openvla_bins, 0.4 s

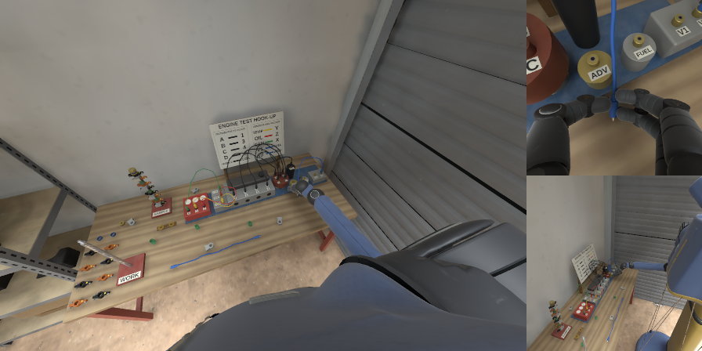R 240 104 1209, 10 16 98, 98 14 -13, 6, tips 0 -16 158, 15 11 159, -15 14 159. Base. Camera 1011, 0 -66 -75

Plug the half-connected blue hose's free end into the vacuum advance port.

130 106 104 172 87 94 0 128 131 127 128 127 127 128 126 128 128 128 128
